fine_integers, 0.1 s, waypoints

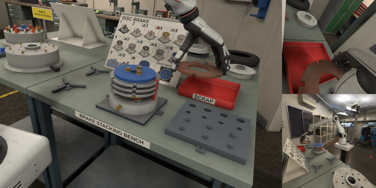R 652 -397 1020, -2 1 -100, 45 -89 -2, 136, tips 21 -24 170, 30 163 168, 6 161 171, -17 159 168, -39 148 145. Base. Camera -93 -377 1264, 86 22 -46, 28 -96 7
65156,-39719,101962,-30415,-7221,253,13630,2088,-2433,17029,3010,16288,16842,601,16098,17139,-1748,15853,16813,-3888,14825,14491,0,0,0

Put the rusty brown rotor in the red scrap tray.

74137,-45405,97962,-30620,-7249,149,13630,1708,1285,17640,2872,13504,17641,656,14452,17401,-1601,14791,17106,-4004,15269,14154,37,-34,-3
